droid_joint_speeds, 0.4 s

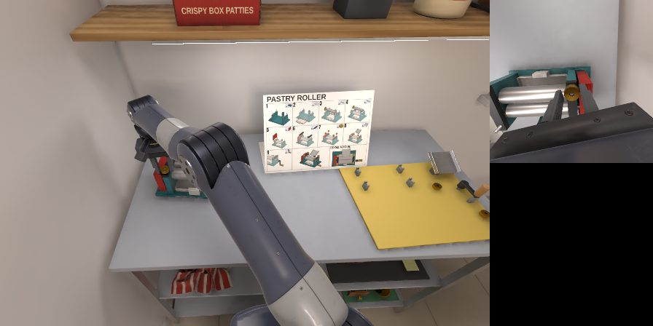R joints -37 63 35 0 82 -150, 570 390 135, 0 0 -100, -12 99 0, 33. Torso joints 551. Base. Head -3 46. Camera 22 151 718, 69 -3 -72, -5 -100 0

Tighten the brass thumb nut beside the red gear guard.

[0.00, 0.00, 0.00, -0.01, 0.00, 0.05, 1.00, 0.000, 0.000, 0.000, 0.000, 0.00, 0.00]
